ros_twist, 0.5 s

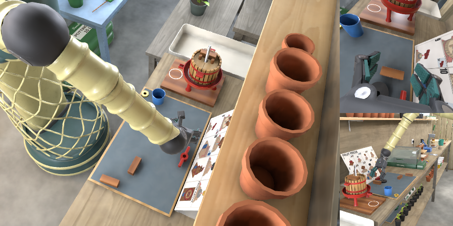R 809 27 74, -6 66 -75, 100 9 0, 86. Base. Camera 962 -488 1010, -22 49 -84, 86 51 8

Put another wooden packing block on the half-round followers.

twist: {linear: {x: -0.006, y: 0.010, z: -0.044}, angular: {x: 0.00, y: 0.00, z: 0.00}}
gripper: {position: 0.086}
cmd_vel: {linear: {x: 0.000, y: 0.000}, angular: {z: 0.000}}
